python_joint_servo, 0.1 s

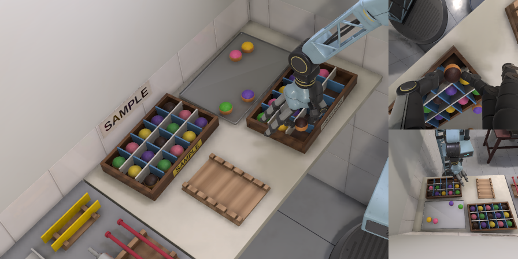R joints -19 6 -26 139 8 34 -51, 461 -30 96, 4 3 -100, 79 61 5, 38, tips 0 -34 175, 30 113 166, 0 28 178, -30 112 167. Torso joints 438. Base. Camera 39 1065 1508, 39 -51 -77, -87 -48 -13
arm.servo_j([-0.334, 0.100, -0.451, 2.427, 0.140, 0.593, -0.884])
arm.gripper.move(0.038)
arm.move_thumb(0.000, -0.034, 0.175)
arm.move_index(0.030, 0.113, 0.166)
arm.move_middle(0.000, 0.028, 0.178)
arm.move_ring(-0.030, 0.112, 0.167)
torso.move(0.438)
base.move(0.000, 0.000, 0.000)

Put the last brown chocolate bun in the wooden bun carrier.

arm.servo_j([-0.332, 0.107, -0.448, 2.429, 0.146, 0.585, -0.889])
arm.gripper.move(0.023)
arm.move_thumb(0.000, -0.031, 0.175)
arm.move_index(0.030, 0.114, 0.166)
arm.move_middle(0.000, 0.025, 0.177)
